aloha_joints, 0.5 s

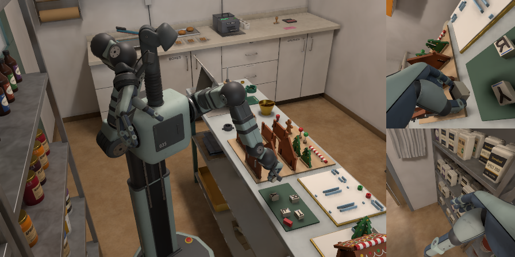R joints 166 -20 -65 66 -75 -47 124, 483 -287 624, 60 29 -74, 26 -95 -16, 81, tips 13 -10 103, 18 89 104, 3 90 105, -11 90 102. L joints 127 -11 -5 111 29 -28 81, 403 328 76, -23 -1 -97, 4 -100 0, 17, tips 13 -19 104, 12 -60 105, 6 -37 54, -8 -34 49. Torso joints 821. Base. Camera 1103 -620 1048, -68 52 -53, 63 77 -6
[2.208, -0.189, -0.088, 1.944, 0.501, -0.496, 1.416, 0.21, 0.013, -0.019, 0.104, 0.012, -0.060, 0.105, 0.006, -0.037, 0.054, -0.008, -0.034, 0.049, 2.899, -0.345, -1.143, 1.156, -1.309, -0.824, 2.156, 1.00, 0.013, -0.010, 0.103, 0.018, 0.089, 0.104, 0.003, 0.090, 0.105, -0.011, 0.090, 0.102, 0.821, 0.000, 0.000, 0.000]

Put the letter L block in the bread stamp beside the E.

[2.568, -0.153, -0.215, 2.216, 0.502, -0.307, 1.289, 0.02, 0.014, -0.036, 0.100, 0.015, -0.042, 0.100, 0.006, -0.037, 0.052, -0.008, -0.036, 0.047, 2.898, -0.344, -1.142, 1.154, -1.309, -0.824, 2.157, 1.00, 0.013, -0.010, 0.103, 0.018, 0.089, 0.104, 0.003, 0.090, 0.105, -0.011, 0.090, 0.102, 0.821, 0.000, 0.000, 0.000]
